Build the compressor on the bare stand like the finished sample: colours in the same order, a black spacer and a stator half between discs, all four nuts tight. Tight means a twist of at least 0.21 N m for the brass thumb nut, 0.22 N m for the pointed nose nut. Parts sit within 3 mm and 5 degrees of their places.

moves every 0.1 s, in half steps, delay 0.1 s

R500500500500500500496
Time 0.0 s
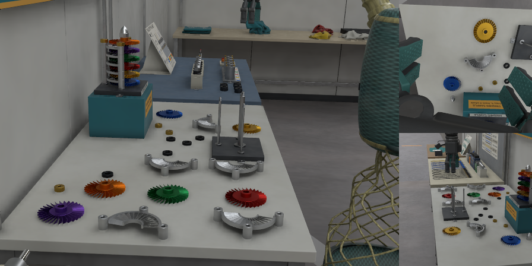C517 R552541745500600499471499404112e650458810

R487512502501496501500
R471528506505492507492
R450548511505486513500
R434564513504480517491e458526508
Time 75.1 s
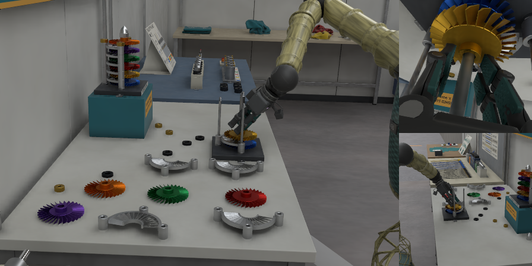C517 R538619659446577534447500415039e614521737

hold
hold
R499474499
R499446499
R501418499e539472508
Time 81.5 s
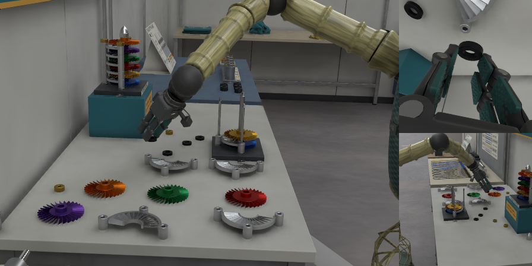C517 R469611617452577543433499426031e561515675

R583458551501494499500e560458574
R583458551e563464573
R582456553500496497500e566468573
R582456553500494497500e572470573
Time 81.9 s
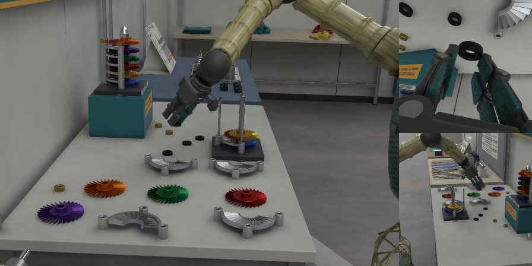C517 R487602628450576541436499423031e574507691

R582456550501494499500e574474573
R582458550501496499500e577480573
R580458551501496499500e580484570
R582458553501496499500
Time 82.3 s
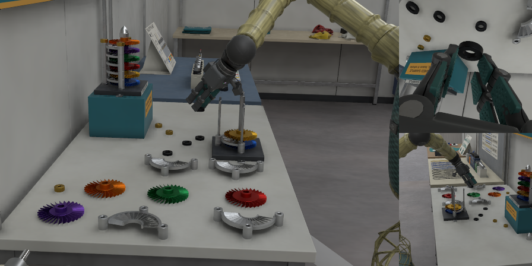C517 R503594637448576539440500420031e591501707

R583456551500496500500
R582456550500496497500e594502572
R580458551500496497500e597512572
R579460550501496499500e597518569
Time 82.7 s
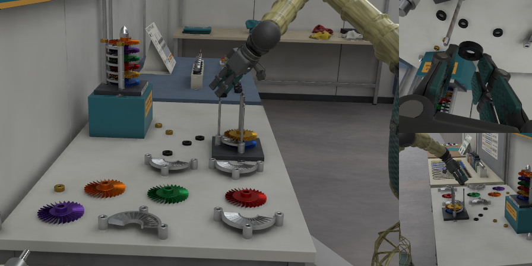C517 R523583649447577536444499417031e611500723

R576464547501496499500
R558484534501496499500
R536504522
R515510511
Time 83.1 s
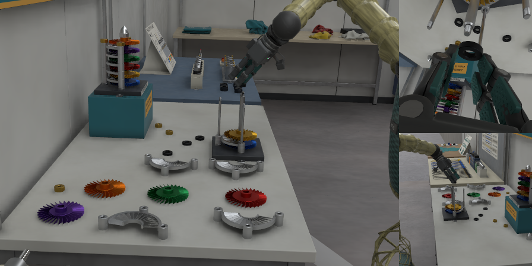C517 R537578658445576534447499415031e630505736

R504504504
hold
hold
R500510497
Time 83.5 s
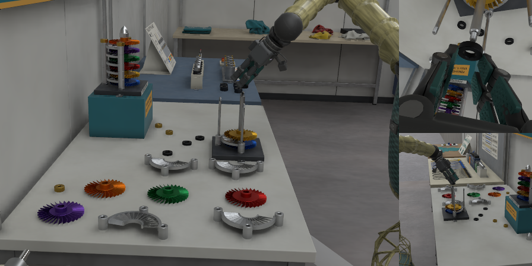C517 R538579659446577535446500416031e632506738

R500524497
R501536499
R501544499
R501554499e479524505
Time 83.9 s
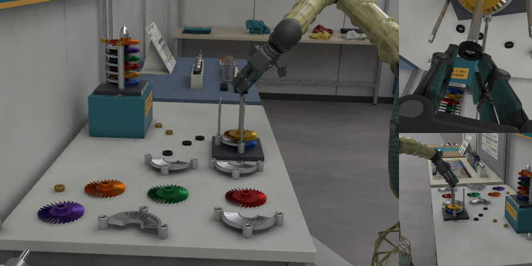C517 R538585659446577535446500416031e630507737

R501564499
R500580500
R501592499
R501588499
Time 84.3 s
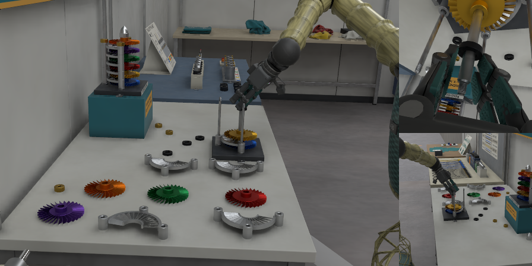C517 R538601659446577535446500416031e624512737

R501570499e469534502
R501548499e479528502
R501530499e489514503
R501512499e497504503
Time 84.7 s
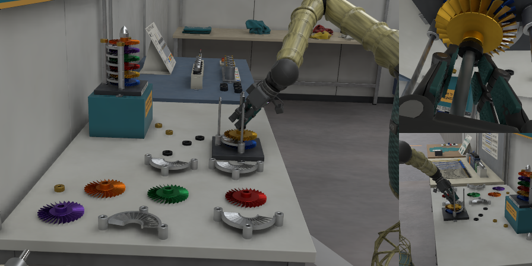C517 R538615659446577535446500416031e616518737

R501502499e502500504
Re501498501
hold
R501500499500500500516
R501498499
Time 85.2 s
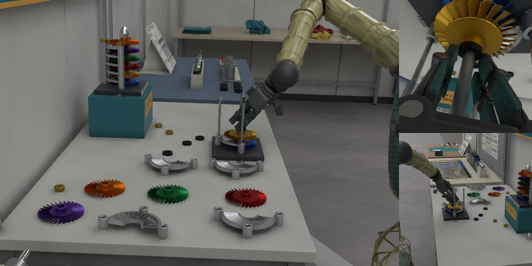C517 R538616659446577535446500416031e616519736

hold
R499498499
hold
hold
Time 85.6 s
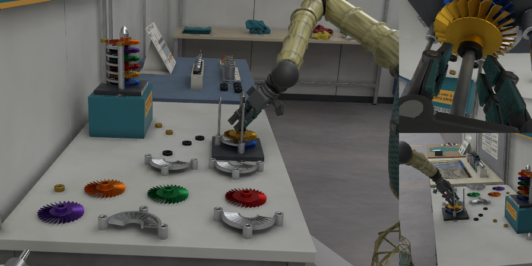C517 R539616659446577534446500416047e616519736

hold
R500474500
R500446500
R501418499
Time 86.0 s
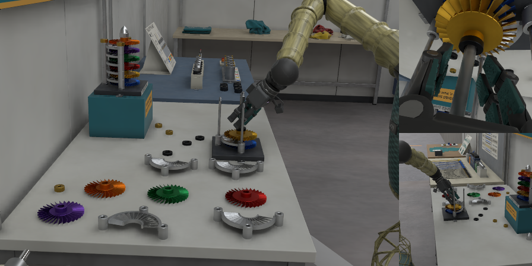C517 R538612659446577534446500416047e617518737

R501400499
R499392499e547466505
R499392499e543470504
R499394499e540468501
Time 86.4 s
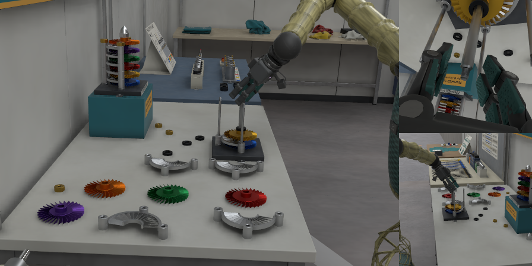C517 R539591659446577534447500415047e626511738

R494396495500496497500e537468498
R482412481495482490500e527478497
R466436469492470485500e508488497
R453478460492460479500e484498494
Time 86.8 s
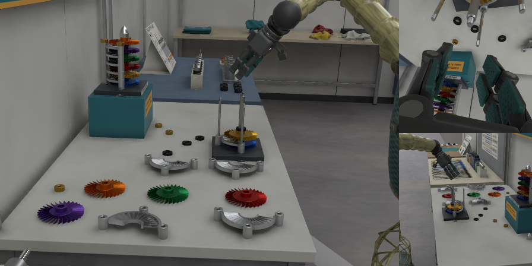C517 R536570656447580527455500411047e634505738

R448516453492454474497e463506490
R448540450493452472500
R448546450494452473500
R448550450497452473500
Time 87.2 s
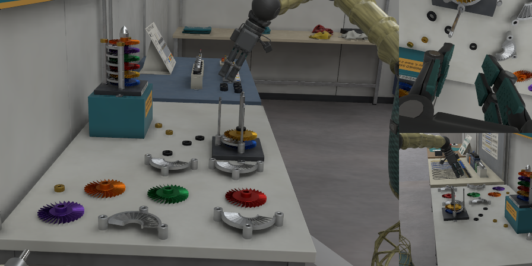C517 R525573647458590507487501401044e627505735

R448552450500452473500e419514464
R447552449500452473500
R447552449503452473500
R448552447507452474500
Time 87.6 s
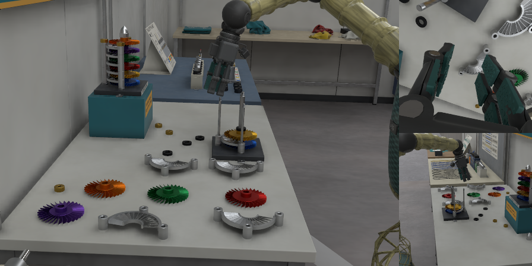C517 R514584636477597495522500403044e610506726

R448552444512452475497e397520429
R448550444513452477500
R446550446515452478500
R448550444516454479500
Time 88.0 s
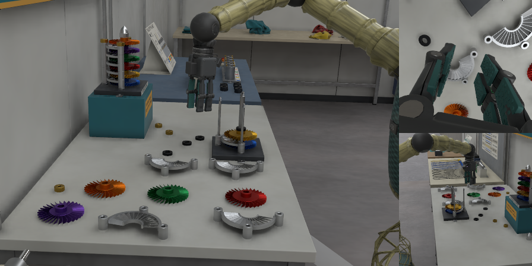C517 R502595625498600499556500417041e588510711

R450550442517454481500e410526397
R452550443520452483500e417530395
R451550444523452486500e424530390
R452550443525454487497
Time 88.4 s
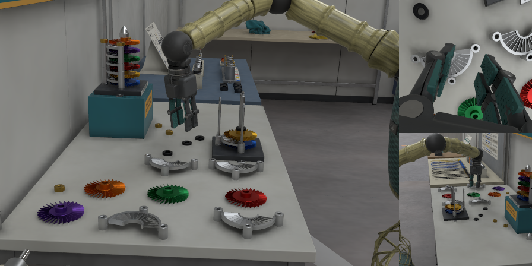C517 R492605614510599512579499439041e568515689

R453552441525454490500
R456560447524456495500
R464568456521462495500e459542406
R478564474514476499500e472540442
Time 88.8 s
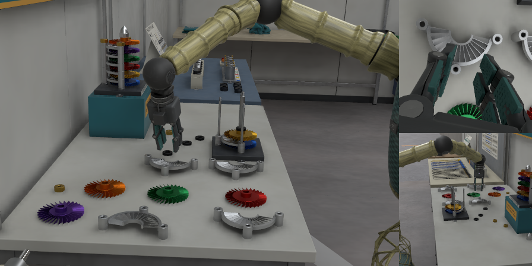C517 R481618601511593535596499472038e554522664

R488552489507488501500e486528474
R497526500
R501508501
hold
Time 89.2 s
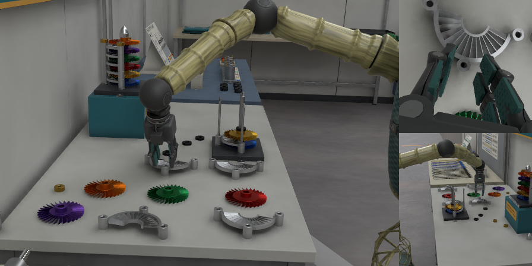C517 R479628598509591540598499480038e550529655

hold
R499512501
R499524501499502501500
R500528500
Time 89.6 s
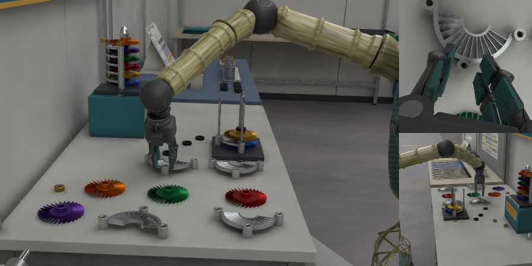C517 R479629598508591540598500480038e550529655

R500522500500502500500
R500512500
hold
hold
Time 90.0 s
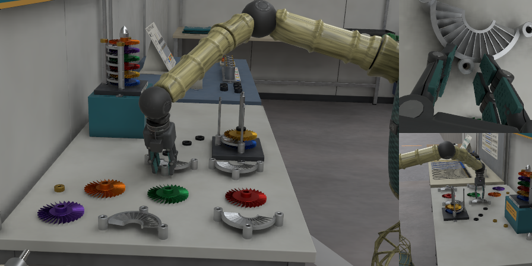C517 R478633598509591540598500479038e549531654

R500498500500500500462
hold
hold
hold
